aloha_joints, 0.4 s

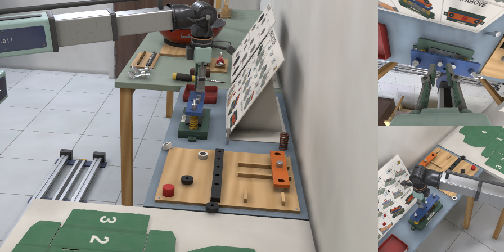R joints -22 95 149 149 0 -94 8, 749 286 933, 0 0 -100, 24 -97 0, 23. Torso joints 609. Camera 813 -1337 1487, -5 92 -39, 100 7 4
[-0.388, 1.652, 0.149, 0.149, 0.001, -1.649, 0.141, 0.24, 0.609]

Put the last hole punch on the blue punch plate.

[-0.282, 1.677, 0.160, 0.160, 0.001, -1.675, 0.035, 0.28, 0.609]
